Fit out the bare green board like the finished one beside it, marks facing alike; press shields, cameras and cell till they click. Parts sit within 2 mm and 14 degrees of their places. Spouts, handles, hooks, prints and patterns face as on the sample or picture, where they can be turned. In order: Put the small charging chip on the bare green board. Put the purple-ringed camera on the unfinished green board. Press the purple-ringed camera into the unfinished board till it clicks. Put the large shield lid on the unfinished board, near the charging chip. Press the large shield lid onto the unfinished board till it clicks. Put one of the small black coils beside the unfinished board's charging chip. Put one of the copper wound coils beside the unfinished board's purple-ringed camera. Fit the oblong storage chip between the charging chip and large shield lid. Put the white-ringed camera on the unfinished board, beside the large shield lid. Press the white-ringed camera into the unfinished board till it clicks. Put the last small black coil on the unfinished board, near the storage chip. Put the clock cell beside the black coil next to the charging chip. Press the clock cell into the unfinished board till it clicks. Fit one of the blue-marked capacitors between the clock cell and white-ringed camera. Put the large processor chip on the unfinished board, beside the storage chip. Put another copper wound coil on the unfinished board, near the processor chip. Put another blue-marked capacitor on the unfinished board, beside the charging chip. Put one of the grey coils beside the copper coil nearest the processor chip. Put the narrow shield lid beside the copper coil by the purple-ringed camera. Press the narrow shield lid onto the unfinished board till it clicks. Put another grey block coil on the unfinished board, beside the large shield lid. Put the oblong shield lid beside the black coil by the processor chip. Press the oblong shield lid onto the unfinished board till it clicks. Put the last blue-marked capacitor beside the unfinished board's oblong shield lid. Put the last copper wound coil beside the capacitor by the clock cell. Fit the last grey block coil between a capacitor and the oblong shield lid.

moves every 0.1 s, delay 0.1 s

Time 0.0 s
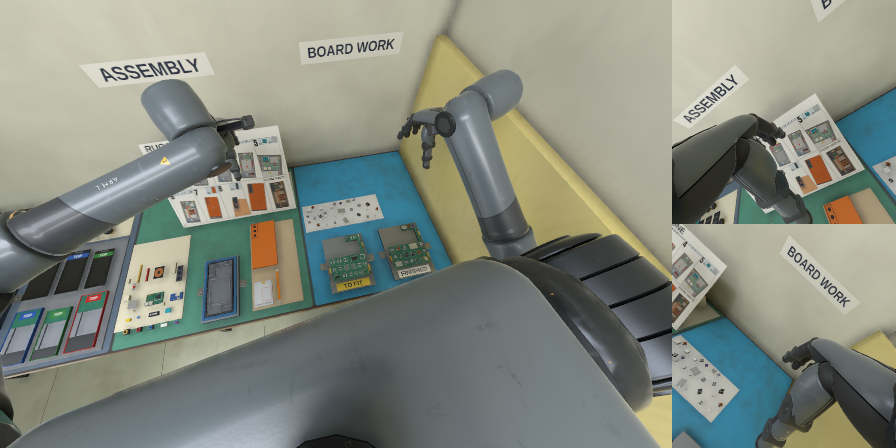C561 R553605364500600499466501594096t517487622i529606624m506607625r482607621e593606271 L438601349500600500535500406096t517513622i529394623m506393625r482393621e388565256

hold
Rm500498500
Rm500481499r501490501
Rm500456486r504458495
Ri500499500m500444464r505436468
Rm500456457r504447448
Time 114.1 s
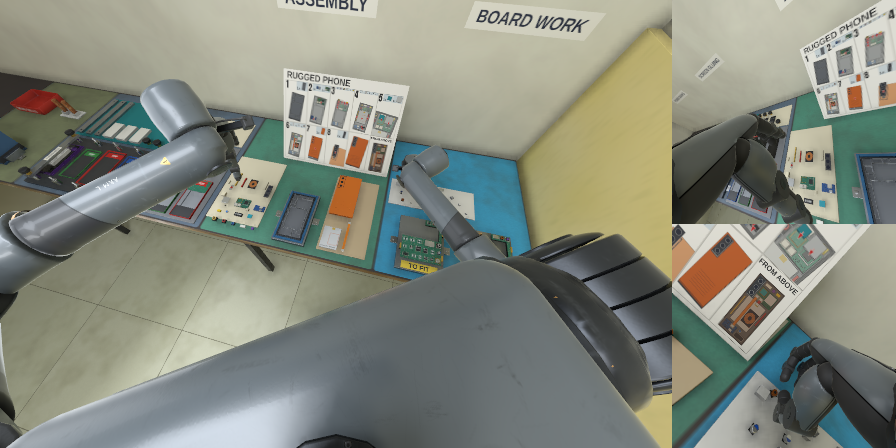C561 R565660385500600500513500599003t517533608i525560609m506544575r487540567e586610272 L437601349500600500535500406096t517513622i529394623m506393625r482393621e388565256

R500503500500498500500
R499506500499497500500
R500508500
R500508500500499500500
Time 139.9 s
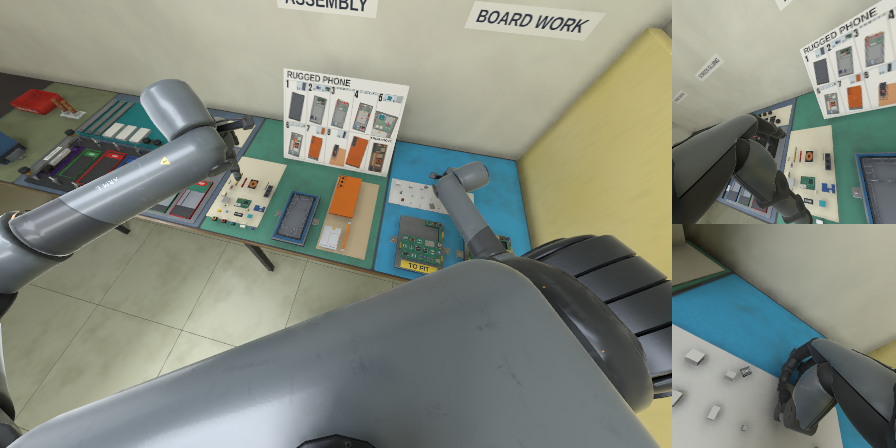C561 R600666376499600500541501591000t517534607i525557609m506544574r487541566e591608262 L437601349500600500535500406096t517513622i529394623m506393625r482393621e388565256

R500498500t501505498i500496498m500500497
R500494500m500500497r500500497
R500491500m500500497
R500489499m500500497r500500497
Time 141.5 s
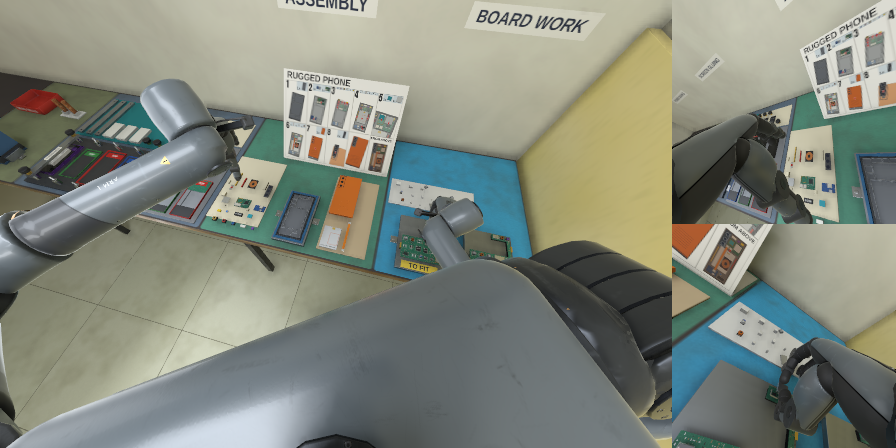C561 R579659339500600500540500592000t517535607i525557609m506545565r487542558e587606227 L438601349500600500535500406096t517513622i529394623m506393625r482393621e388565256

hold
hold
R499502500500501500500
R499504500
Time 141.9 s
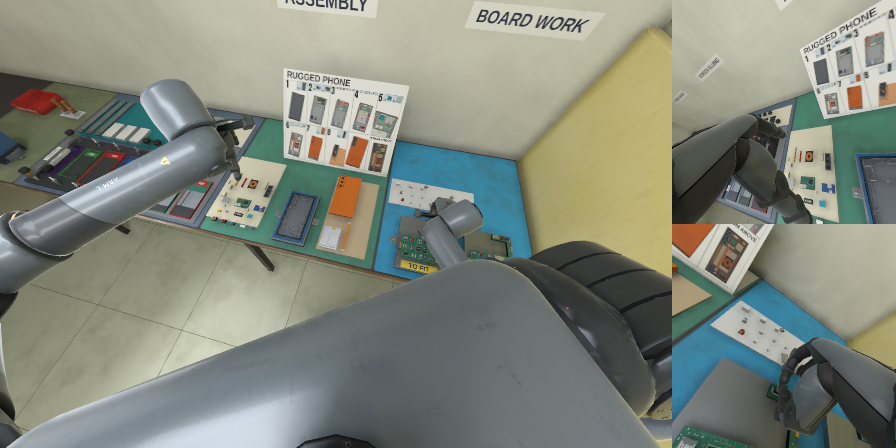C561 R579659338500600500540501592000t517535607i525557609m506545565r487542558e587606226 L437601349500600500535500406096t517513622i529394623m506393625r482393621e388565256

R499506500500501500500
R499506500
R500505500
R500504500
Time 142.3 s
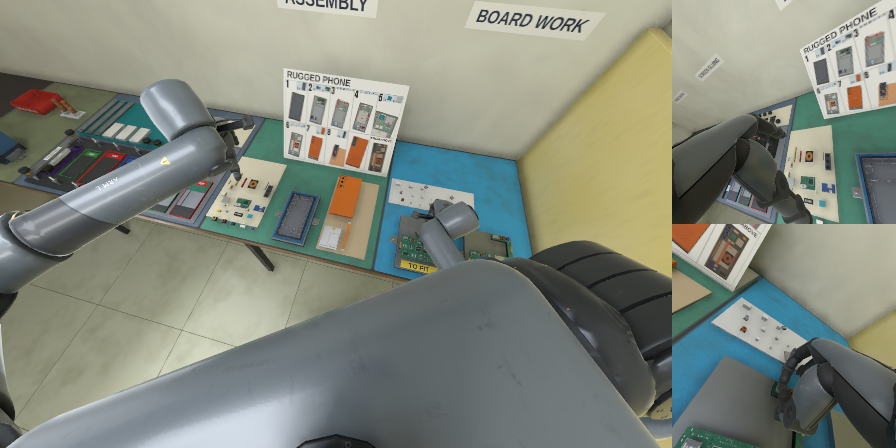C561 R579662338499600500541501591000t517535607i525557609m506545565r487542558e585607226 L437601349500600500535500406096t517513622i529394623m506393625r482393621e388565256

R500503500
Rt501503499i500497499r500501499
R500501500t500501500i500499500r500501500
Rt500499500i500501500r500499500
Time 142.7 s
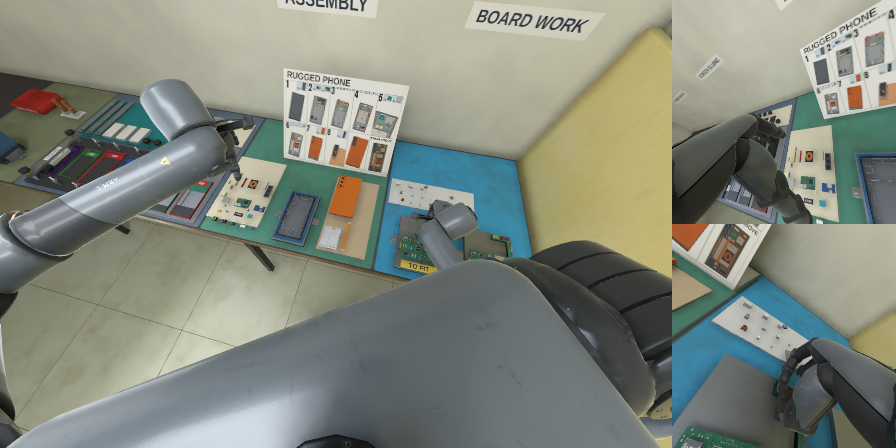C561 R579663338499600500541501591000t517535607i525557609m506545565r487542557e585607226 L437601349500600500535500406096t517513622i529394623m506393625r482393621e388565256

Rt500498500i500502500r500499501
Rt500497500i500503500
hold
Rt500499500i500502500m500499503r500500502
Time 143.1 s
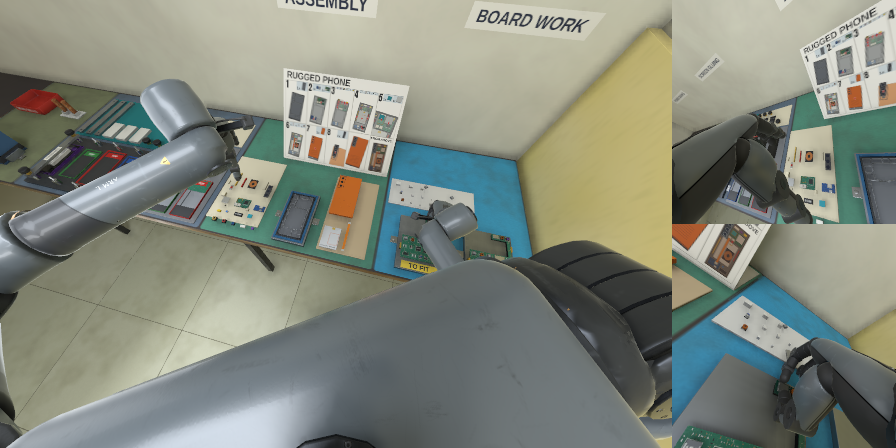C561 R579663338499600499541501591003t517532607i525559609m506545565r487541558e585607226 L437601349500600500535500406096t517513622i529394623m506393625r482393621e388565256

Rm500500505r500499505
Rm500500506r500499506
Rm500500506r500499506
Rm500499505
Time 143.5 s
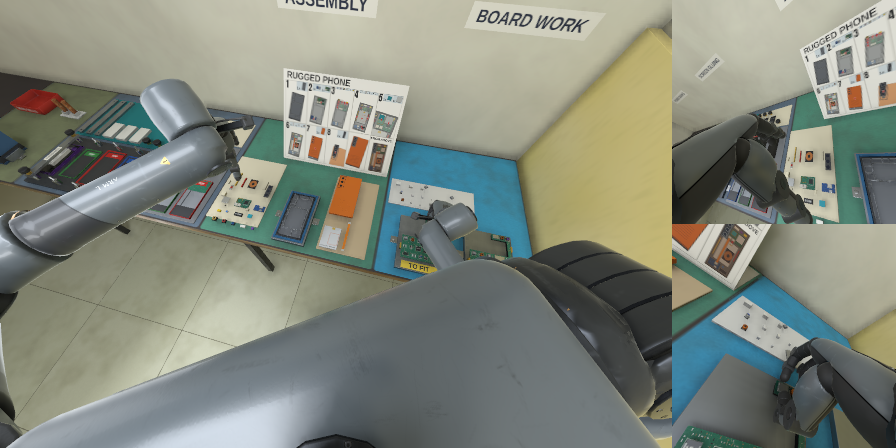C561 R579663338499600500541501591004t517532607i525560609m506545570r487540563e585607226 L437601349500600500535500406096t517513622i529394623m506393625r482393621e388565256

hold
R500497500m500500502r500500501
R501494499t501503500i500497500m500500501r500500501
R501495499t500505500i499495500
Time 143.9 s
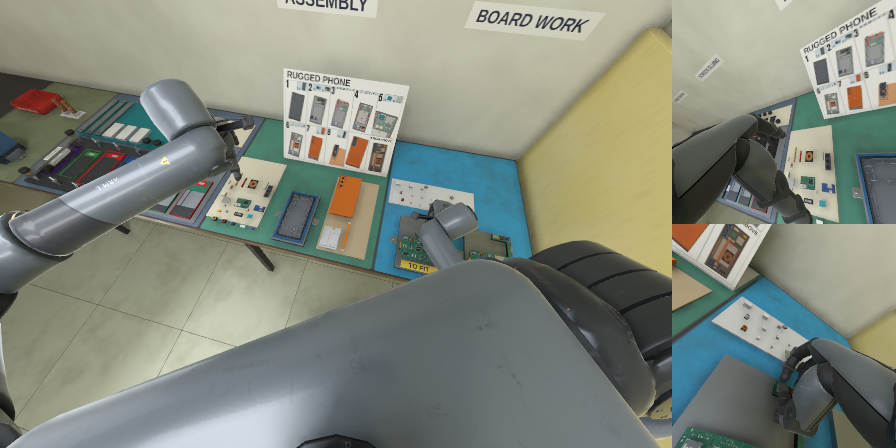C561 R579662338499600500541501591004t517532607i525560609m506544574r487540566e585607226 L437601349500600500535500406096t517513622i529394623m506393625r482393621e388565256

hold
Rt500504500i500495500
Rt500503500i499495500
Rt500503500i499495500
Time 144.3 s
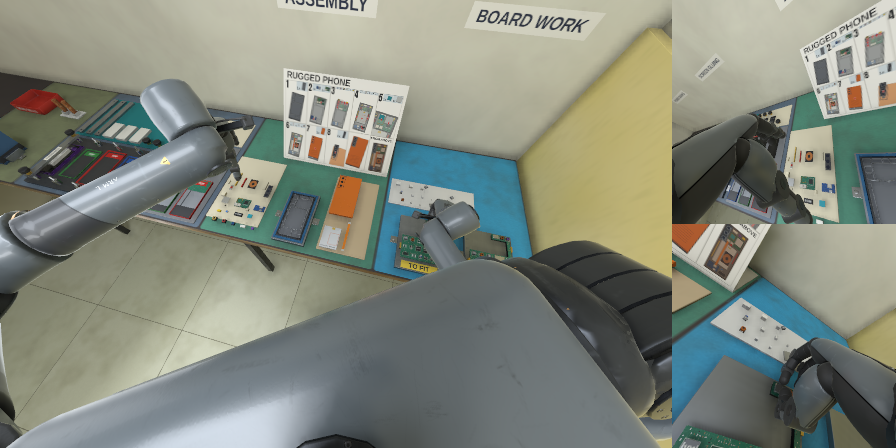C561 R579661338499600500541501591000t517537607i525555609m506544575r487540567e585606226 L437601349500600500535500406096t517513622i529394623m506393625r482393621e388565256

Rt500503500
R500501500t500504500
R500503500t501501499i500498498
R500504500t501502499i500497498m500500498r500500498
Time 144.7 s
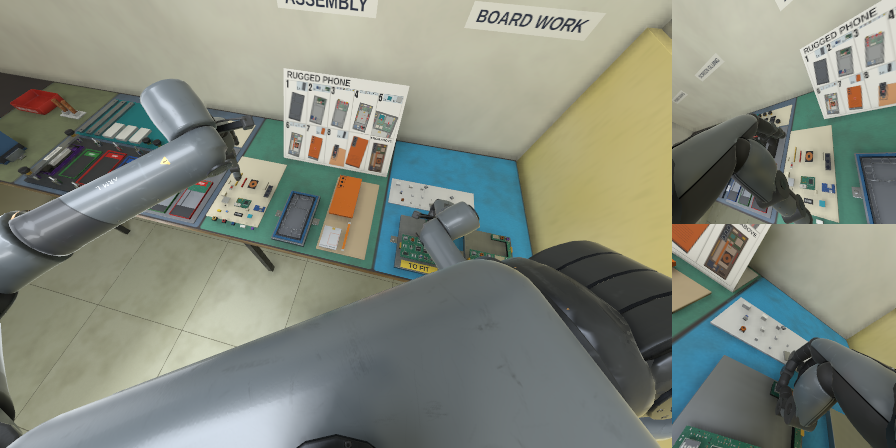C561 R579661338500600500541501591000t517540608i524551610m506544575r487540567e585607226 L437601349500600500535500406096t517513622i529394623m506393625r482393621e388565256

R500504500m500500497r500500497
R500505500t501504499i500495498
R500507500m500500497r500500497
R500508500t501504499m500500497r500500497
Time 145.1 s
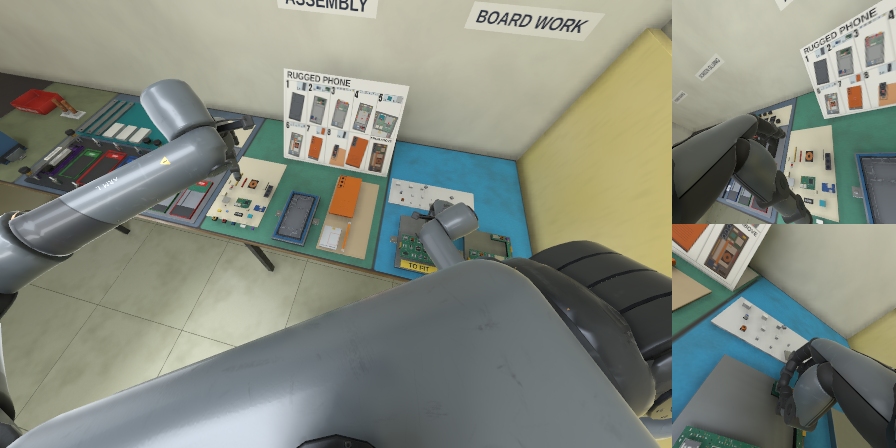C561 R579662339500600500541500591000t517540607i524550609m506544572r487540564e585607227 L438601349500600500535500406096t517513622i529394623m506393625r482393621e388566257

R500509499m500500497
Rm500500497r500500497
hold
Rm500500497r500501497
hold
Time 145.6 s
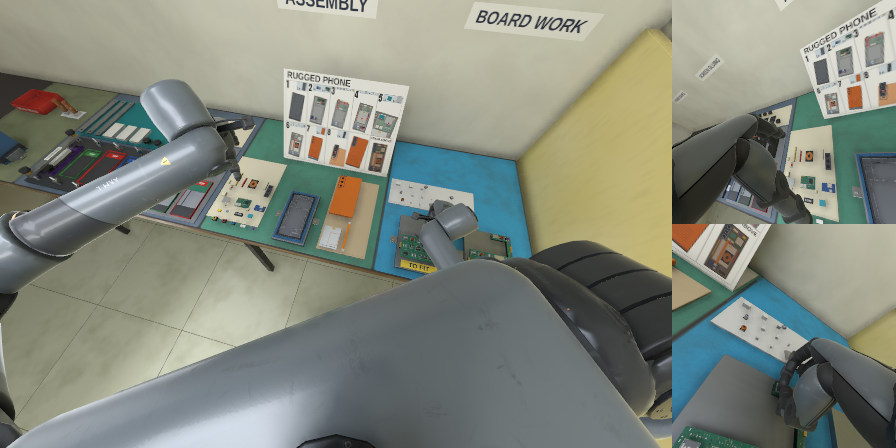C561 R579663339500600501541500591000t517539607i524550608m506544568r487540560e585607227 L438601349500600500535500406096t517513622i529394623m506393625r482393621e388566257

hold
R500506499499501500500m500501498r500501499
R500504499
R499502500
R499500500499500499500
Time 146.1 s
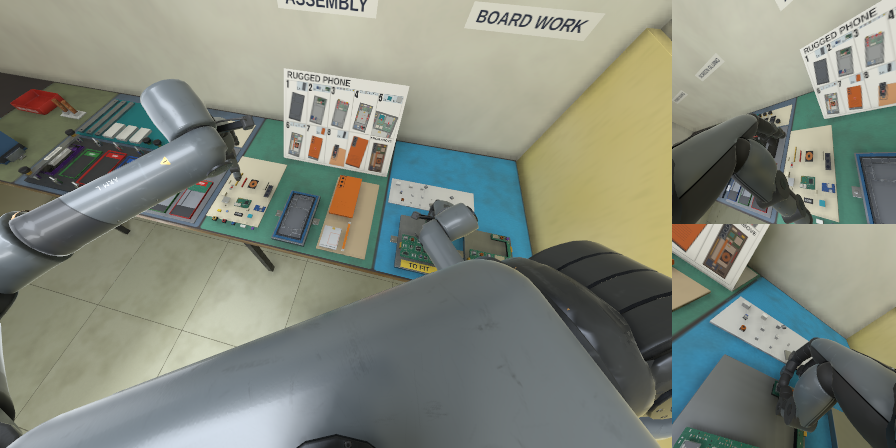C561 R579662339499600500541500591000t517539607i524550609m506545565r487542558e585607226 L438601349500600500535500406096t517513622i529394623m506393625r482393621e388566257

R499498500r500501500
R500496500e504498500
R500493500t501504498
R501492500
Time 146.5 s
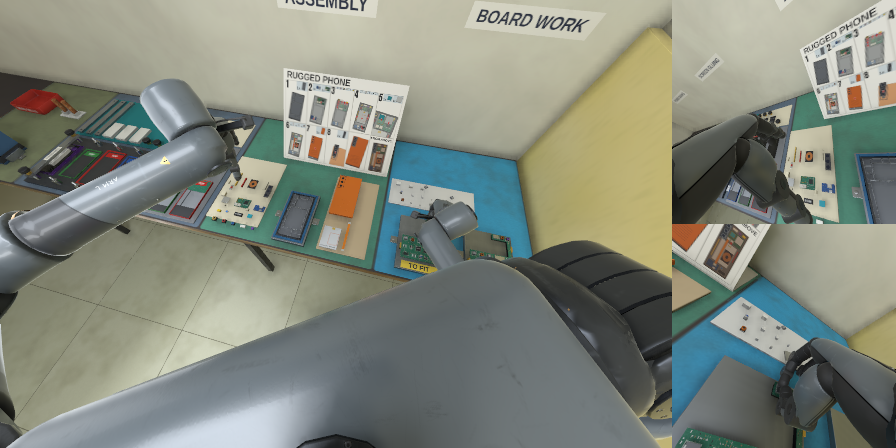C561 R579661338500600500541500591000t517540608i524550609m506545564r486543557e585607226 L437601349500600500535500406096t517513622i529394623m506393625r482393621e388565256

R506492505500498500500t501501499i500500498m500499502r500499502
R511494511500496500500t501496499i501506499m500500506r500498506
R520497521500492500500t500493500i501510500m500498508r500498508
R529499529500489500500m500499508r500498507
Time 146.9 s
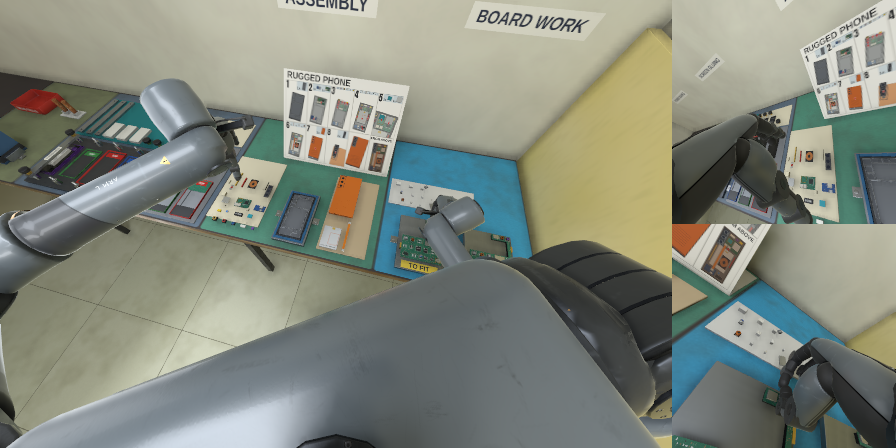C561 R581658341500600499539500592000t517539607i524552608m506544566r487542560e588606229 L437601349500600500535500406096t517513622i529394623m506393625r482393621e388565256

R535501535500487501500m500500505r500500504
R537501537500486501500m500501503r500500502
R535503536501487500500t500499500
R531505533501488500500
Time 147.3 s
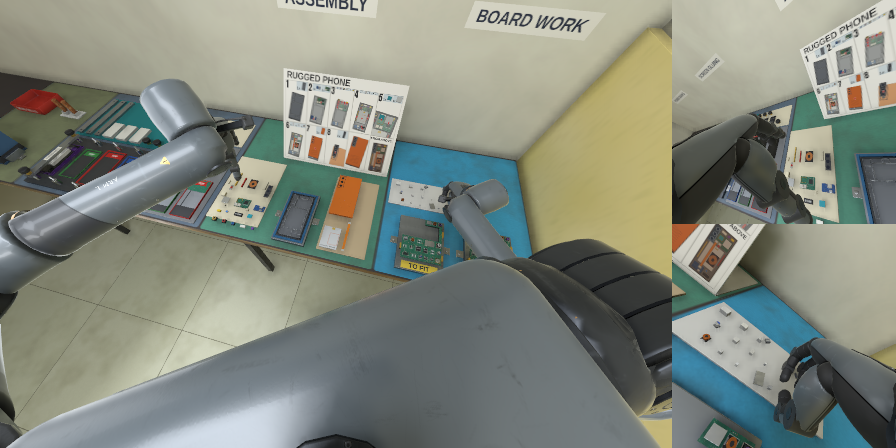C561 R596658355500600499521501598003t517533607i525560609m506544574r487540567e600601241 L437601349500600500535500406096t517513622i529394623m506393625r482393621e388565256

R524506524501491500500
R515505515501495500500
R507504506
R502501501500499500500
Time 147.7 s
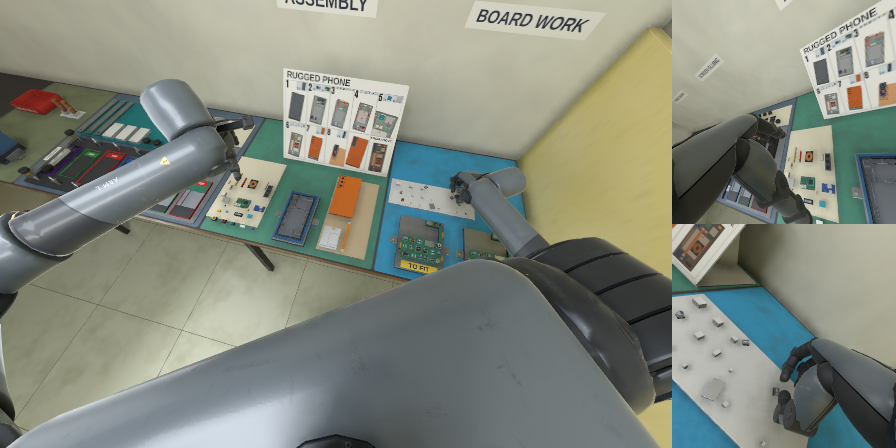C561 R607661366500600500507500600003t517532607i525560609m506544575r487540567e607596253 L437601349500600500535500406096t517513622i529394623m506393625r482393621e388565256

hold
hold
hold
hold
R499503499
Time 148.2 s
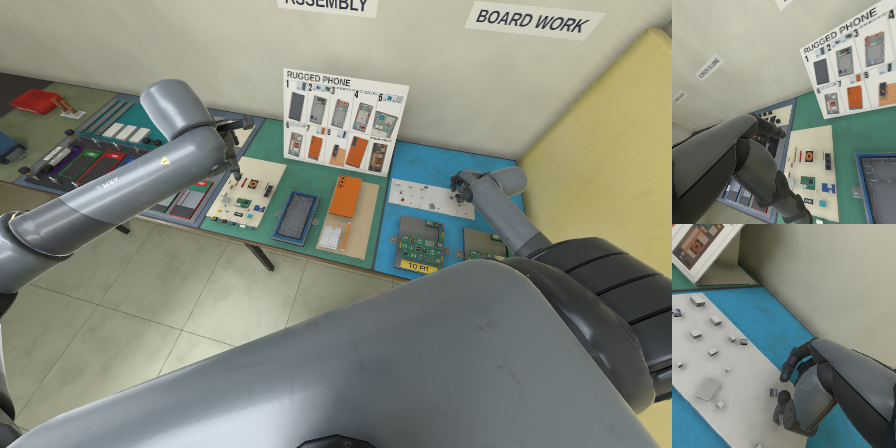C561 R607661367500600500506500600003t517532607i525560609m506544575r487540567e607596253 L437601349500600500535500406096t517513622i529394623m506393625r482393621e388565256

R499507499500499500500
R499509500
R499509500500499500500
R499507500
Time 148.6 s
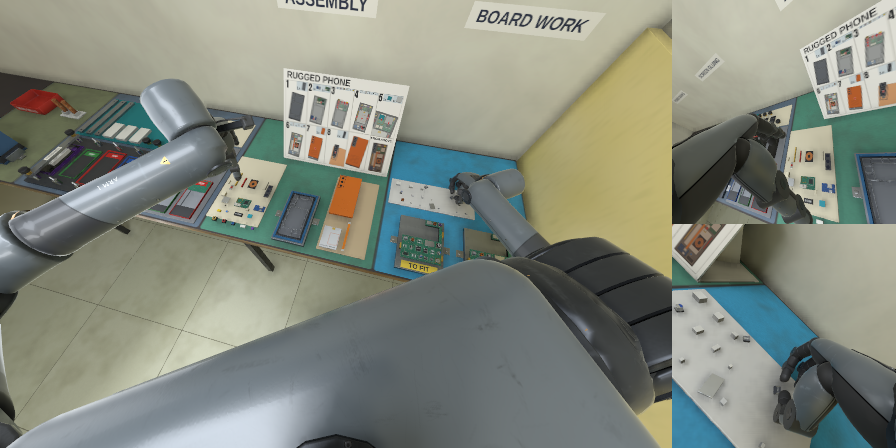C561 R607663367500600499506501600003t517532607i525560609m506544575r487540567e607597254 L437601349500600500535500406096t517513622i529394623m506393625r482393621e388565256

R500506500
R500504500
R500502499
hold
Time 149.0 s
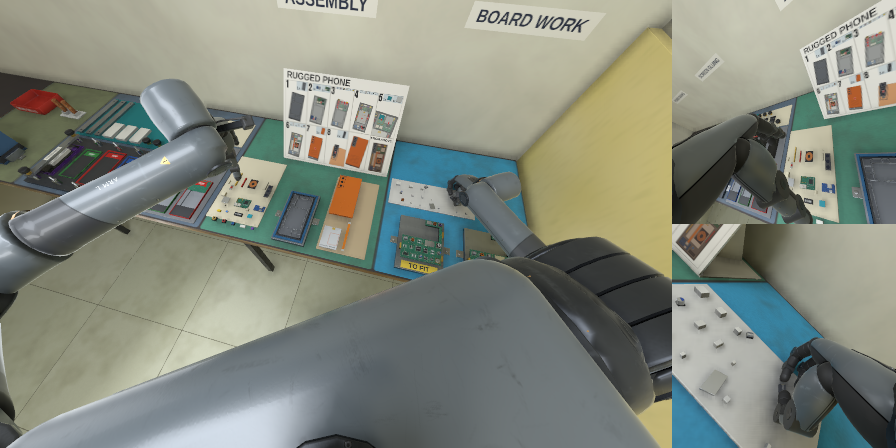C561 R607666367500600499505501600003t517532607i525560609m506544575r487540567e606597254 L437601349500600500535500406096t517513622i529394623m506393625r482393621e388565256

hold
R500500500t501503500i500497500
Rt500505500i499495500
hold
Rt500504500i500495500
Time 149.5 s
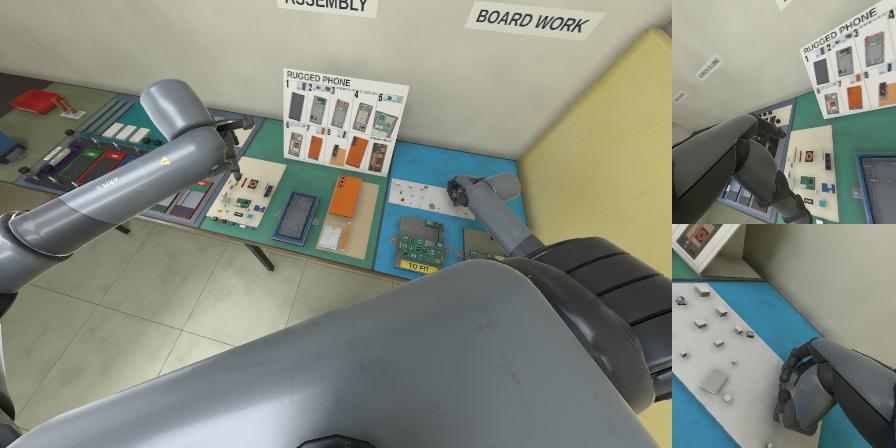C561 R607666367500600499505501600000t517534607i525558609m506544575r487540567e606597254 L437601349500600500535500406096t517513622i529394623m506393625r482393621e388565256

Rt501501499i500498498m500500499r500500499
Rt501503498i500496497m500500497r500500497
hold
Rt501504498i500495498m500500497r500500497
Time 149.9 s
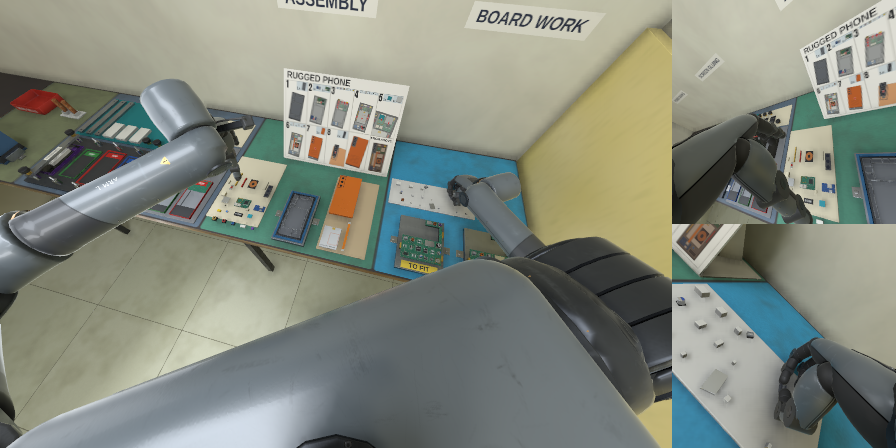C561 R607666367500600500505500600000t517535607i525556609m506544574r487540566e606597254 L437601349500600500535500406096t517513622i529394623m506393625r482393621e388565256

Rm500500497r500500497
hold
Rm500500497r500500497
R500500500
R500498500t501505498m500500497r500500497
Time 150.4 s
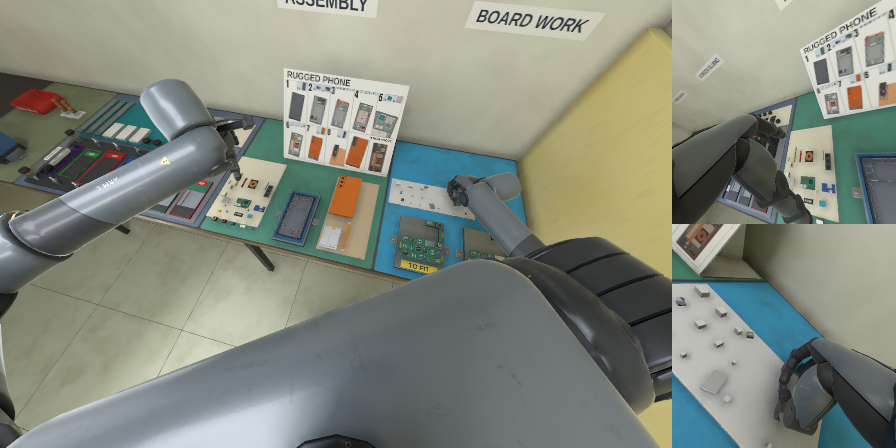C561 R607666367500600500505500600000t517535607i525556609m506544569r487540561e606597254 L437601349500600500535500406096t517513622i529394623m506393625r482393621e388565256

R500495500501499500500
R500491500m500500497r500501498
R500488499
R496485495500501501500
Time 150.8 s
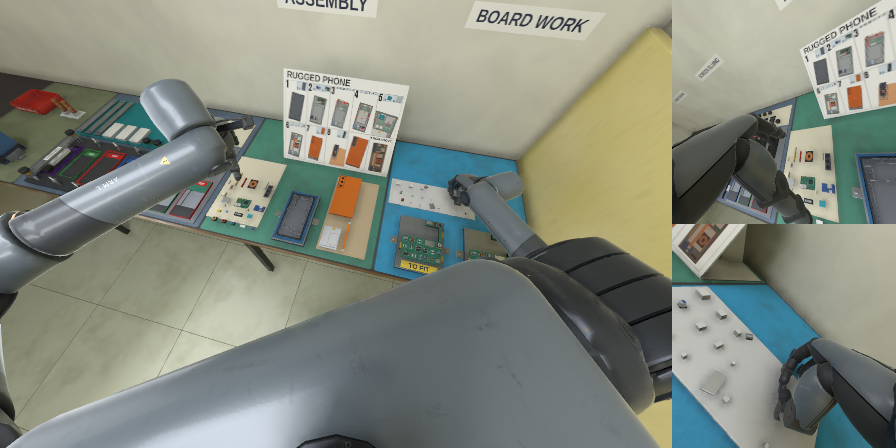C561 R607664367500600500504500600000t517535608i525556609m506544566r487541559e607597253 L437601349500600500535500406096t517513622i529394623m506393625r482393621e388565256

R490484489500503501500m500501499r500501499
R483487480499506500500
R476492472499508500500
R470496465500509500500e484509466
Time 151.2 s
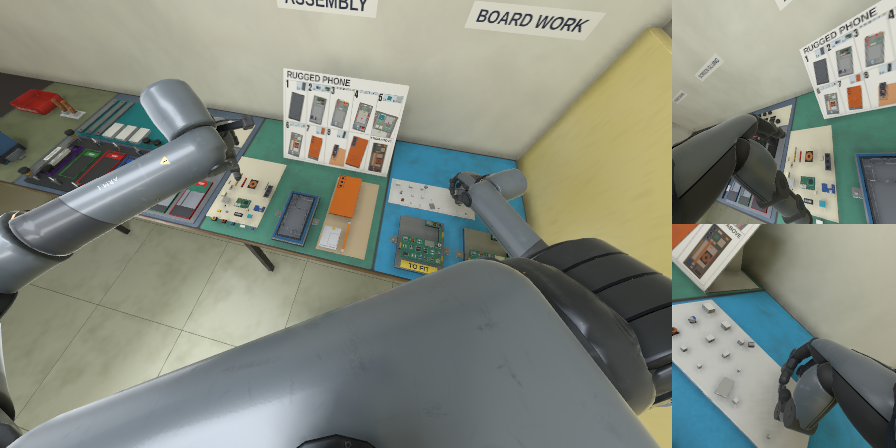C561 R602658362499600500509500600000t517535608i525556609m506545565r487542557e606597247 L437601349500600500535500406096t517513622i529394623m506393625r482393621e388565256

R467499462500510500500
R466500462500510500500
R465500461499510500500
R466500461499511500500
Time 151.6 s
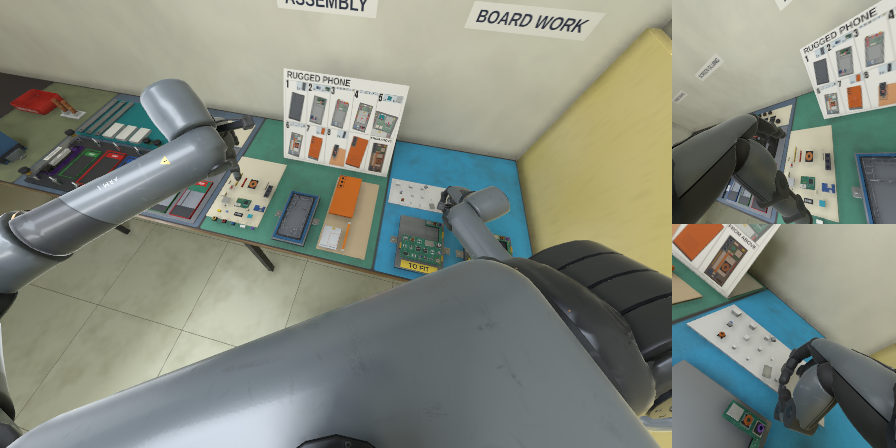C561 R588657346499600500523500597000t517535608i525556609m506545564r487542557e597601232 L437601349500600500535500406096t517513622i529394623m506393625r482393621e388565256

R467501462500510500500
R469502464500509500500e471499470
R473503469499509500500e476497475
R480504478499507500500e489495485
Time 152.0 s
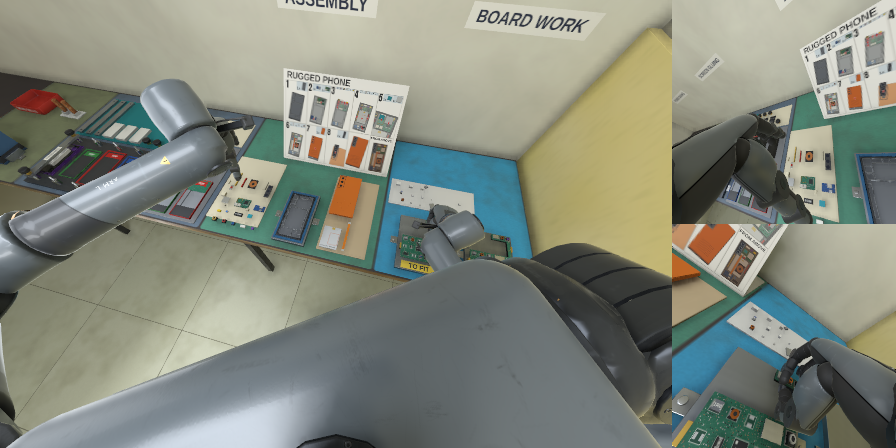C561 R574657329499600501538500593000t517535608i525556609m506545564r487542557e583603216 L437601349500600500535500406096t517513622i529394623m506393625r482393621e388565256

R487504486e503494493
R494503493499501500500e506496498
hold
hold
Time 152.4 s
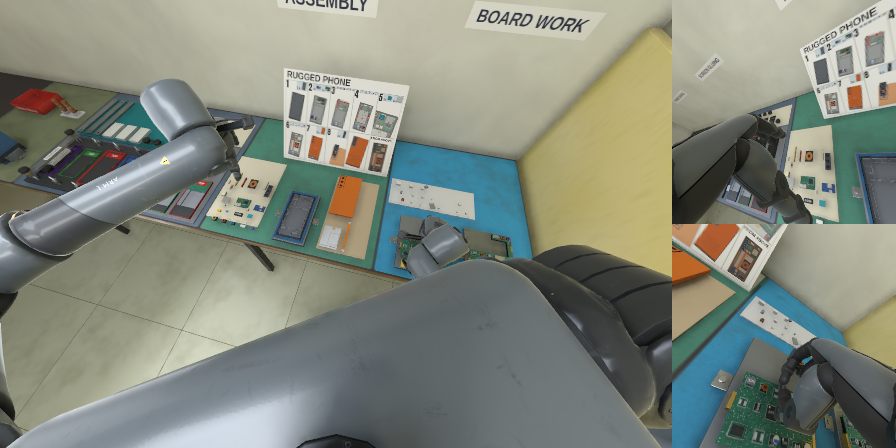C561 R567659321500600500544500590000t517535608i525556609m506545564r487542557e581601212 L437601349500600500535500406096t517513622i529394623m506393625r482393621e388565256

hold
R500502500
R501505500500499500500
R501507500
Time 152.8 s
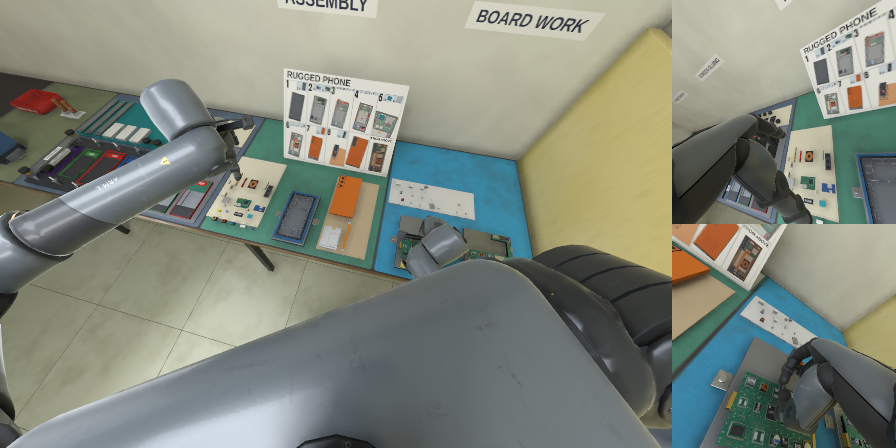C561 R568659322500600500544500590000t517535608i525556609m506545564r487542557e581601212 L437601349500600500535500406096t517513622i529394623m506393625r482393621e388565256

R501507499
R500505500
R500503500
R500502500
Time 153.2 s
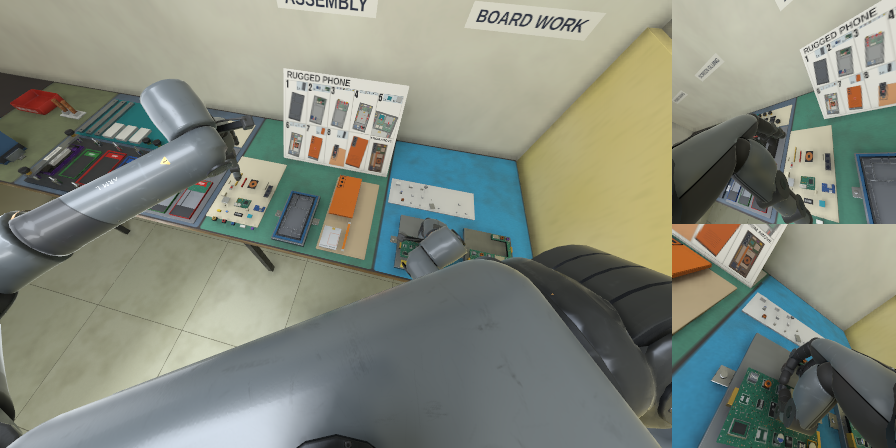C561 R568662321499600500543501590000t517535608i525556609m506545564r487542557e581601212 L437601349500600500535500406096t517513622i529394623m506393625r482393621e388565256

R500502500t501504498i500497498
Rt500501499i500499499
Rt500499500i500501500
Rt500498500
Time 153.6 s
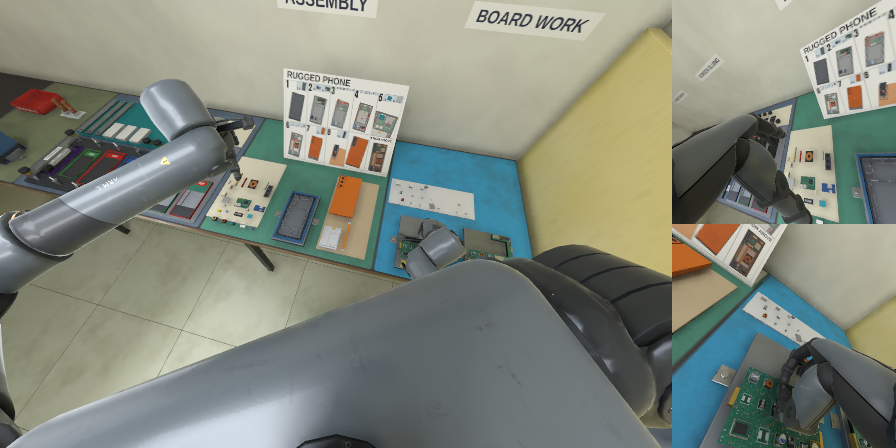C561 R568663322499600500543500590000t517535607i525556609m506545564r487542557e581601212 L437601349500600500535500406096t517513622i529394623m506393625r482393621e388565256

Rt500497500i500503500
Ri500504500m500499503r500499502
Rt500499500m500499505r500499505
Rm500500506r500498506
Rm500500506r500499506
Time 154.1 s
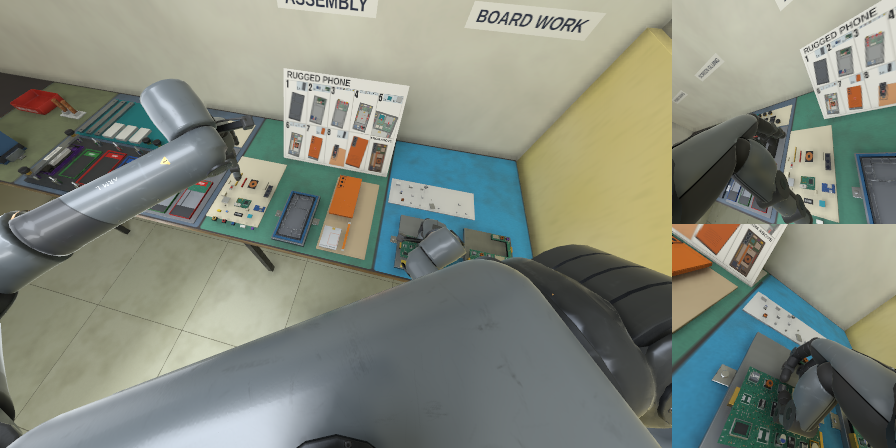C561 R568663322499600500543500590004t517532607i525560609m506544567r487541559e581601212 L437601349500600500535500406096t517513622i529394623m506393625r482393621e388565256

Rm500500505r500500505
Rm500499504r500500503
Rr500500502
hold
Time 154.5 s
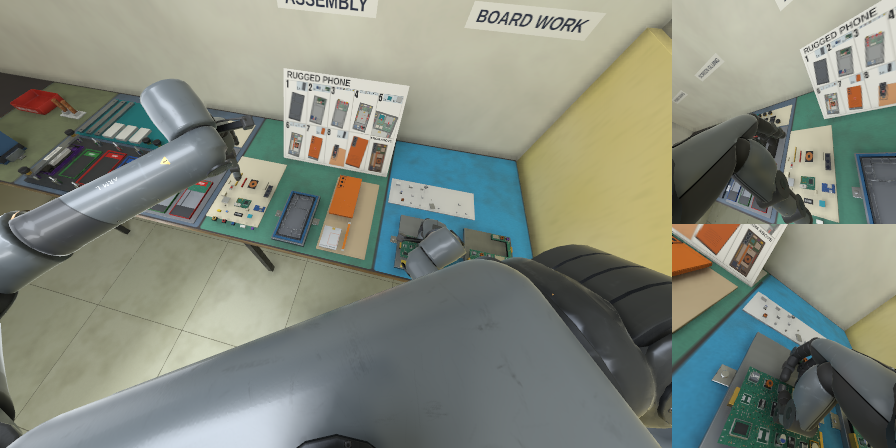C561 R568663322499600500543500590003t517532607i525560609m506544574r487540566e581601212 L437601349500600500535500406096t517513622i529394623m506393625r482393621e388565256

hold
R500498499501500499500
R500496499
R500494500
R500492501500501500500t500498500i500502500
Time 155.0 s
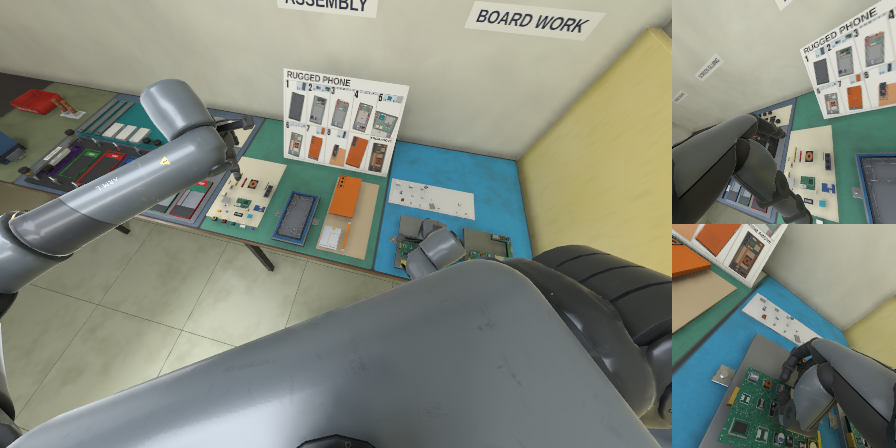C561 R568662321500600501543499590003t517532607i525560609m506543575r487540567e581601212 L437601349500600500535500406096t517513622i529394623m506393625r482393621e388565256

R502492505500505500500
R505493511500510500500e495510512
R510496519500517500500e500516525
R515499528500525500500e496523537
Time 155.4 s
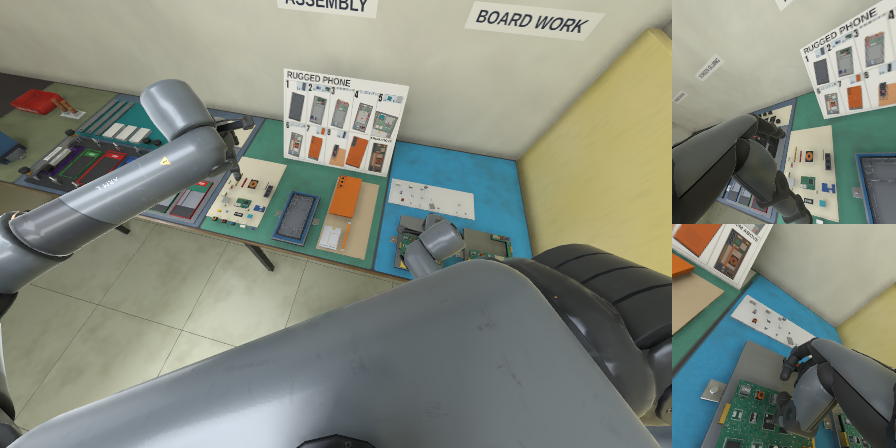C561 R569658325500600501553499585006t517530607i525562609m506543575r487540567e579603214 L437601349500600500535500406096t517513622i529394623m506393625r482393621e388566256

R518501534500530500500e493526549
R519501537500533500500e487525555
R519501537500535500500e486521560
R518502537500534500500e488514562
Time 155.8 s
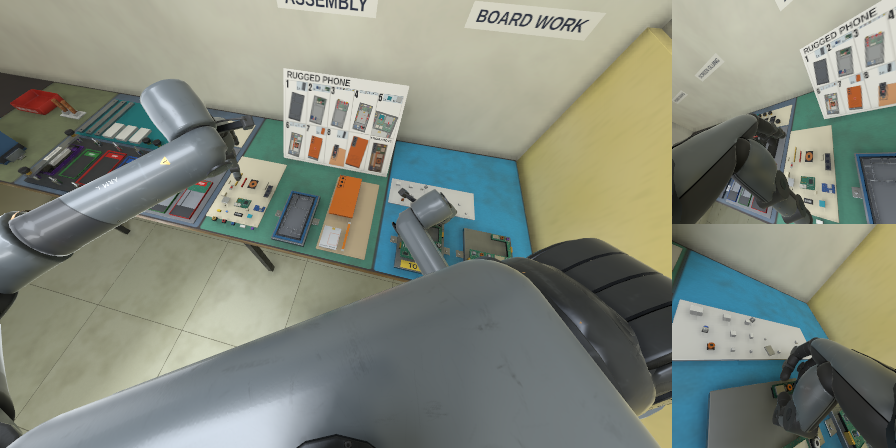C561 R577658340500600501586499551006t517530607i525562609m506543575r487540567e576613234 L437601349500600500535500406096t517513622i529394623m506393625r482393621e388566256

R517503535500532500500e486509559
R515504530500528500500
R511505522500520500500
R507505514500513500500
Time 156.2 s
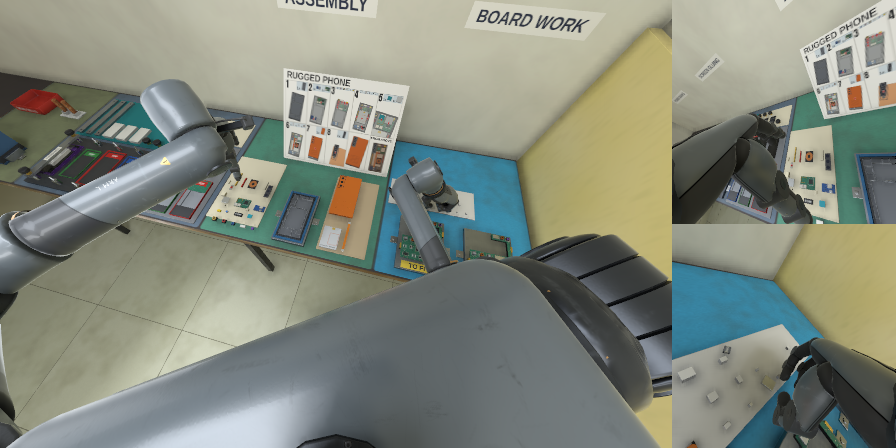C561 R585659355500600501600500508006t517530607i525562609m506543575r487540567e569618259 L437601349500600500535500406096t517513622i529394623m506393625r482393621e388565256

R503503506500506500500
hold
R500500499500500500500
hold
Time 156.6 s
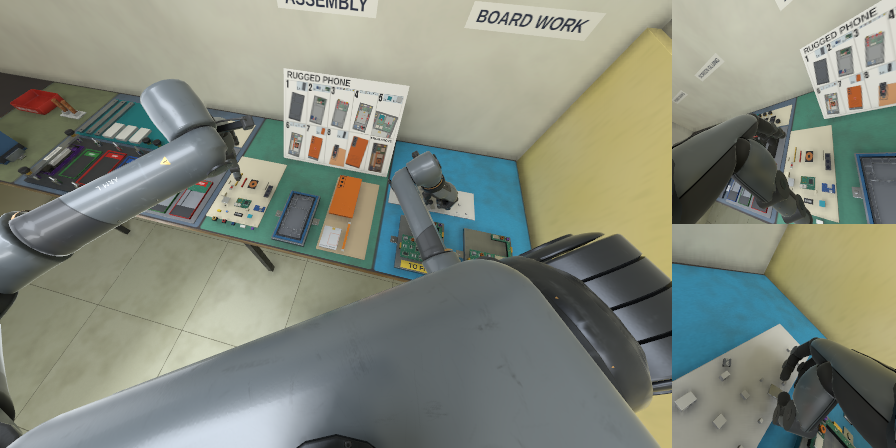C561 R586660357500600501600500499006t517530607i525562609m506543575r487540567e567618266 L437601349500600500535500406096t517513622i529394623m506393625r482393621e388565256

hold
R501503500500499500500
R501506499499499500500
R501509499
R500510500
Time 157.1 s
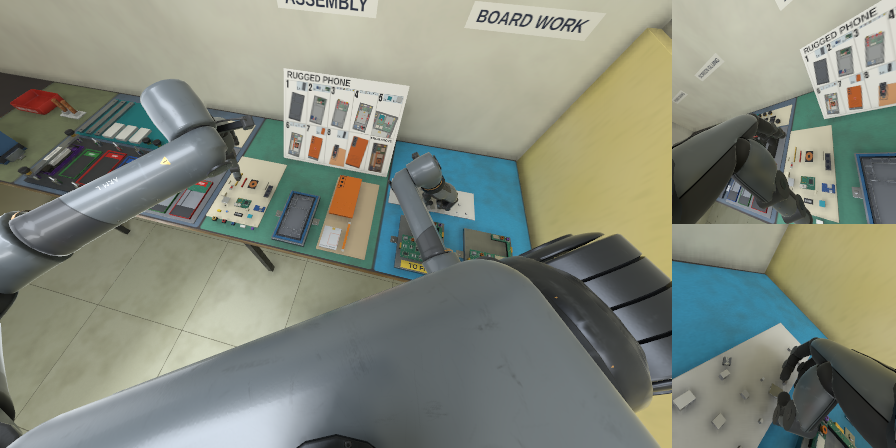C561 R586662357500600500600500500006t517530607i525562609m506543575r487540567e567618265 L437601349500600500535500406096t517513622i529394623m506393625r482393621e388565256

R500508500
R500506499
R500504499
R500502500t501504500i500497500
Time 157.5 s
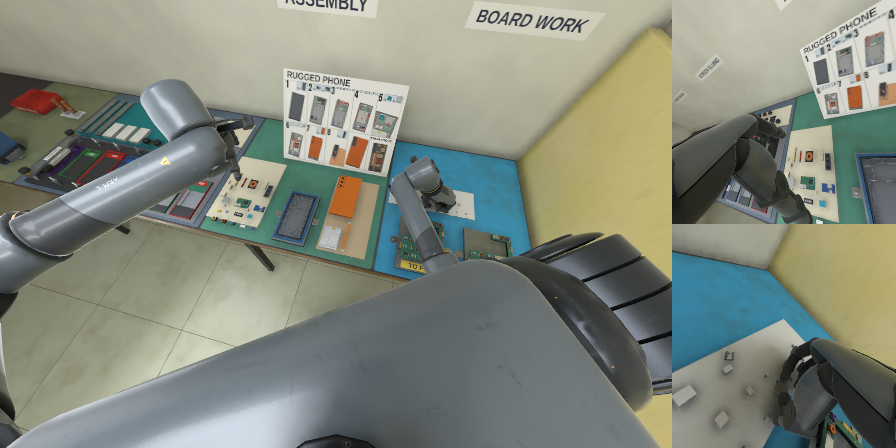C561 R587665357500600500600500500006t517530607i525562609m506543575r487540567e567618265 L437601349500600500535500406096t517513622i529394623m506393625r482393621e388565256

Rt500506500i499495500
Ri499495500
Rt500499500i500499500
Rt501501499i500498498r500500499
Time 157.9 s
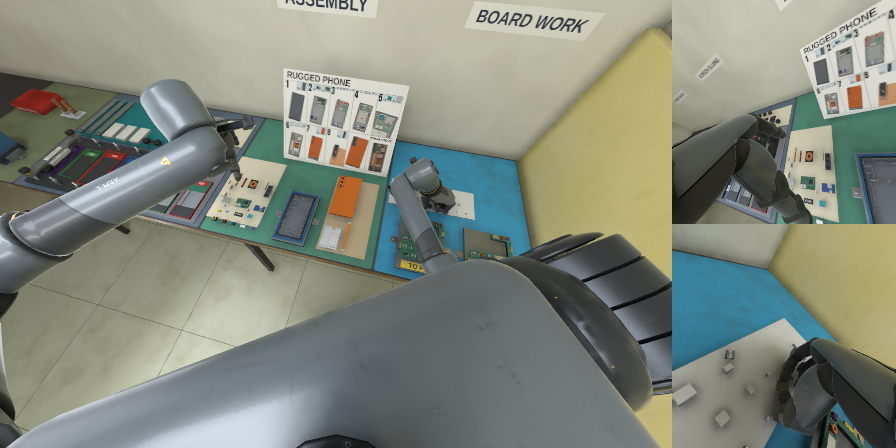C561 R587666357500600500600500500002t517534608i525560610m506543575r487540567e567618266 L437601349500600500535500406096t517513622i529394623m506393625r482393621e388565256

Rt502502498i500496497m500500497r500500497
Rt501503498
R500498500t501504498i500496498m500500497r500500497
R500494500m500500497r500500497
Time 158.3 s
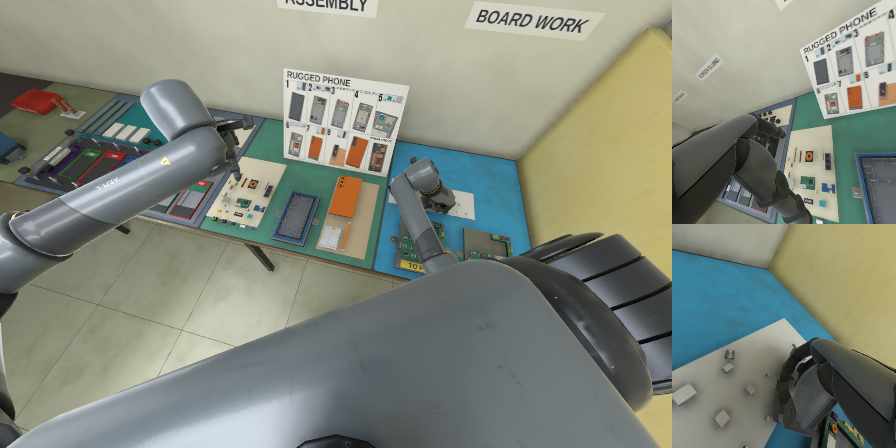C561 R587666357500600500600500500002t517533607i525559609m506544572r487540564e567618265 L437601349500600500535500406096t517513622i529394623m506393625r482393621e388565256

R500491500m500500497r500500497
R499489499500499500500m500500497r500500497
R496486493500495500500
R491486486500490500500m500500497r500501497
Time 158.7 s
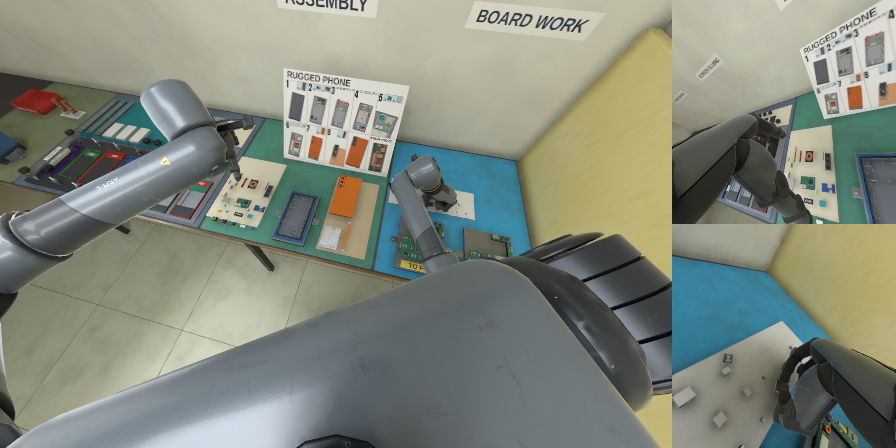C561 R586662357500600500600500501002t517533607i525559609m506544569r487540561e567618265 L437601349500600500535500406096t517513622i529394623m506393625r482393621e388565256

R483489475500482500500e512500462
R477492464500474500500e518496447
R472495456500468500500m500501498r500501499e521489436
R469497453501466500500e523480434
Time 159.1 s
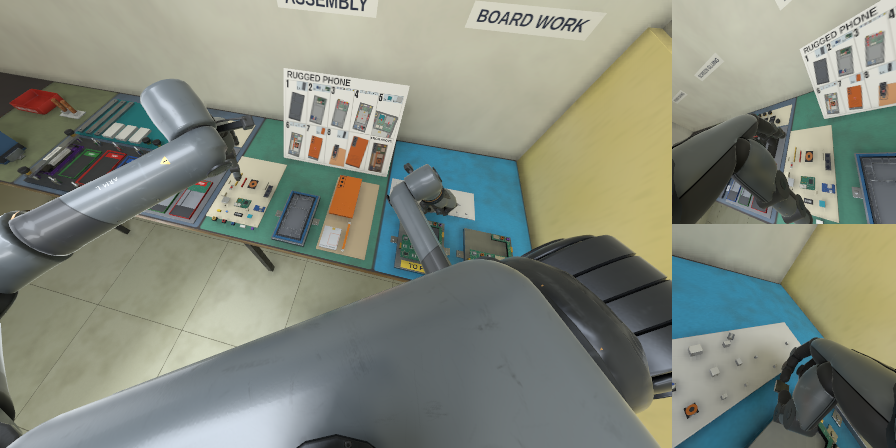C561 R579658346501600500596500527002t517533607i525559609m506544566r487541558e572617249 L437601349500600499535500406096t517513622i529394623m506393625r482393621e388565256

R468499452500465501500e527472437
R467500452500465501500e530465444
R469501456500467500500e530462454
R473502461500471501500e527463466
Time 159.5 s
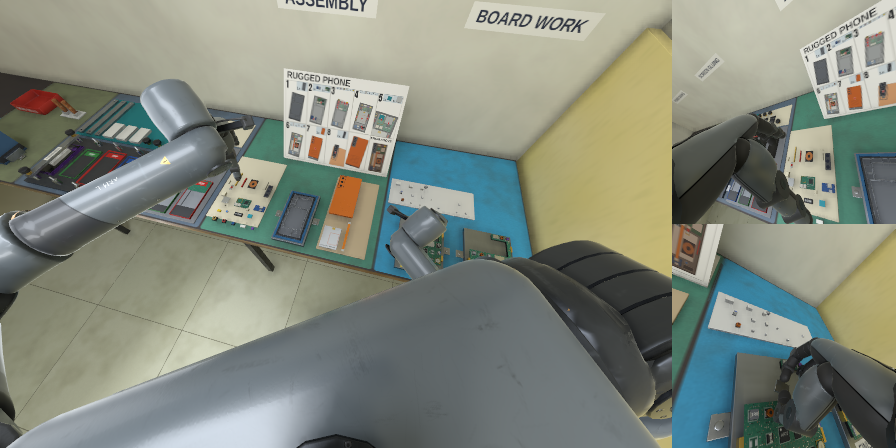C561 R565658325501600500569500572003t517533607i525559609m506545565r487542558e584606223 L437601349500600500535500406096t517513622i529394623m506393625r482393621e388565256

R480504472500478501500
R487505482500486501500
R493503491500493501500
hold
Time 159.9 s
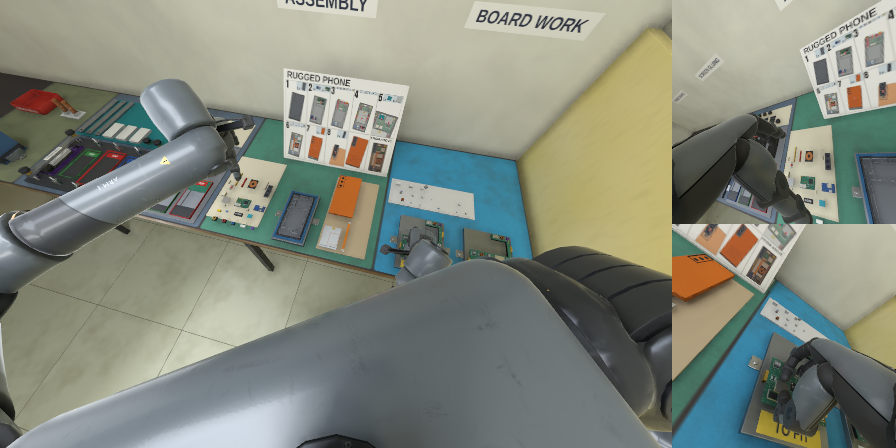C561 R556659311500600500541500591003t517533607i525559609m506545565r487542558e592594212 L437601349500600500535500406096t517513622i529394623m506393625r482393621e388565257

hold
hold
hold
R501503500
R500505500500501500500
